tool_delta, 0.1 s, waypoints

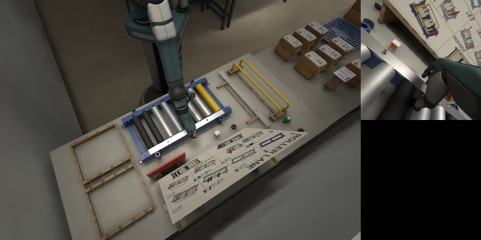R 17 844 349, -7 100 -4, 44 -1 -90, 24, tips 16 19 107, 17 75 108, 6 42 71. Base. Camera 902, -3 90 44, 100 3 0

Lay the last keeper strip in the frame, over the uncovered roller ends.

R500500500500500500499t500500500i500501500m500501503 B500500500
